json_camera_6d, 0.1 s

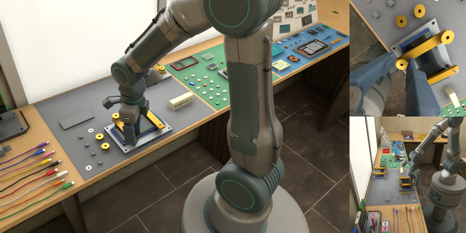R -127 49 964, -5 69 72, 17 -71 69, 31. Base. Camera 760, 6 -73 -68
{"arm": {"position": [-0.127, 0.049, 0.964], "rotation": [-0.983, -0.161, 0.084, 0.174, -0.706, 0.686], "gripper": 0.031}, "base": [0.000, 0.000, 0.000]}

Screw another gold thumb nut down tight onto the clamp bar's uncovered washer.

{"arm": {"position": [-0.132, 0.047, 0.965], "rotation": [-0.968, 0.124, -0.218, -0.240, -0.715, 0.657], "gripper": 0.031}, "base": [0.000, 0.000, 0.000]}
